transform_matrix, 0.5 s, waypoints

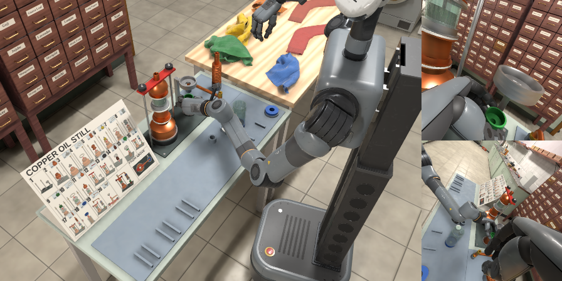R 365 -296 1119, 0 0 -100, 67 74 0, 9, tips 17 34 123, 25 60 124, 6 59 125, -13 40 67. L 620 -128 866, 41 -76 -50, -88 -48 0, 36, tips 17 -19 123, 26 -71 125, 6 -71 125, -14 -43 56. Base. Camera 141 992 1956, 22 -63 -74, -95 -32 0
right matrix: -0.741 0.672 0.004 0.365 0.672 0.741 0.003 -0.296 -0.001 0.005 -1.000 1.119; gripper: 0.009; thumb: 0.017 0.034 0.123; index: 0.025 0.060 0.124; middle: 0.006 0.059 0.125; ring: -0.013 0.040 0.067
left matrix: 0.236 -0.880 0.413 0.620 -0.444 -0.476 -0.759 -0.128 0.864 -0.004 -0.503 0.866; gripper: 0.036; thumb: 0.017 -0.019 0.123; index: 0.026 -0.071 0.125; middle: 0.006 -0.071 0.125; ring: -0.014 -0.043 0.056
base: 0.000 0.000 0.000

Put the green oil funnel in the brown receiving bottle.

right thumb: 0.017 0.033 0.123; index: 0.025 0.060 0.125; ring: -0.013 0.040 0.066
left matrix: 0.237 -0.879 0.413 0.620 -0.446 -0.476 -0.758 -0.128 0.863 -0.005 -0.505 0.865; gripper: 0.047; thumb: 0.017 -0.013 0.124; index: 0.027 -0.079 0.125; middle: 0.006 -0.079 0.125; ring: -0.014 -0.042 0.058
base: 0.000 0.000 0.001
